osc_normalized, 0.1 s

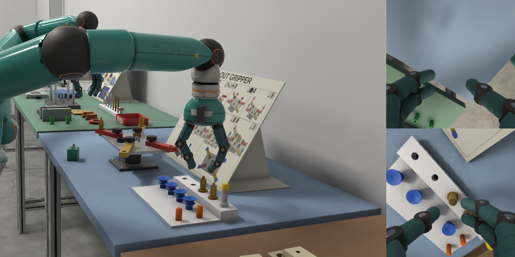R 582 -374 939, 1 1 -100, 86 -51 0, 28, tips 0 -23 146, 12 22 147, -12 22 147. L 392 335 1005, 0 0 -100, -78 -63 0, 41, tips 0 30 145, 12 -29 146, -12 -29 146. Base. Camera 250 -1367 1217, 29 94 -19, 96 -29 5

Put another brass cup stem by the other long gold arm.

[0.002, 0.002, -0.028, 0.000, 0.000, 0.000, 0.56, 0.000, 0.000, 0.000, 0.000, 0.000, 0.000, 0.000, 0.000, 0.000, 0.000, 0.000, 0.000, 0.000, 0.000, 0.000, 0.35, 0.000, 0.000, 0.000, 0.000, 0.000, 0.000, 0.000, 0.000, 0.000, 0.000, 0.000, 0.000]
